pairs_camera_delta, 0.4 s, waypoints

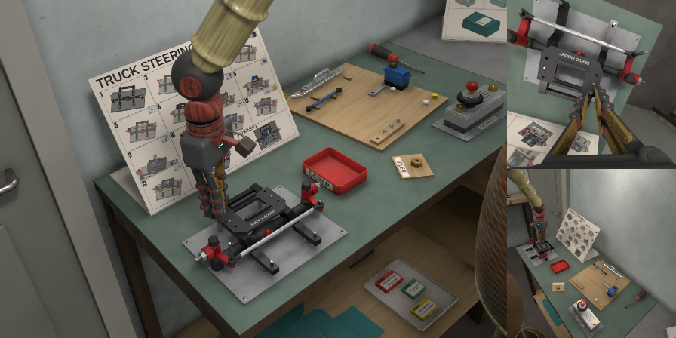R -67 72 1004, 8 79 61, -50 56 -66, 13. Base. Camera 1621, -7 -79 -61

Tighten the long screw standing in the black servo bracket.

position x=+2 y=-1 z=+2 rotation rx=+1.7 ry=+18.1 rz=+14.0 grip=-6 | base forward=+0 left=+0 turn_left=+0.0
